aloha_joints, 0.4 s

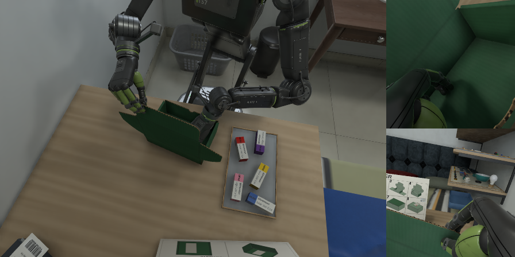R joints 46 18 -35 111 28 -69 52, 557 -1 293, 29 55 -78, 92 6 38, 0, tips 17 39 124, 22 52 126, 8 50 124, -10 41 58, -22 41 53. L joints 26 33 -47 109 21 -69 35, 460 113 16, 1 -1 -100, -95 32 -1, 77, tips 14 2 124, 24 -90 125, 6 -90 124, -10 -40 65, -21 -39 58. Torso joints 434. Base. Camera 778 271 798, -41 -20 -89, -48 88 2
[0.446, 0.575, -0.827, 1.907, 0.368, -1.200, 0.602, 0.80, 0.014, 0.002, 0.124, 0.024, -0.090, 0.125, 0.006, -0.090, 0.124, -0.010, -0.040, 0.065, -0.021, -0.039, 0.058, 0.806, 0.321, -0.619, 1.932, 0.485, -1.205, 0.912, 0.00, 0.017, 0.039, 0.124, 0.022, 0.052, 0.126, 0.008, 0.050, 0.124, -0.010, 0.041, 0.058, -0.022, 0.041, 0.053, 0.434, 0.000, 0.000, 0.000]

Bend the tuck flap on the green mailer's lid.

[0.421, 0.577, -0.836, 1.885, 0.345, -1.164, 0.606, 0.64, 0.015, -0.004, 0.125, 0.024, -0.091, 0.126, 0.006, -0.091, 0.125, -0.010, -0.040, 0.065, -0.021, -0.039, 0.058, 0.583, 0.367, -0.633, 2.090, 0.201, -0.921, 0.896, 0.00, 0.017, 0.065, 0.112, 0.019, 0.036, 0.119, 0.005, 0.039, 0.117, -0.011, 0.042, 0.056, -0.022, 0.042, 0.051, 0.433, 0.000, 0.000, 0.000]
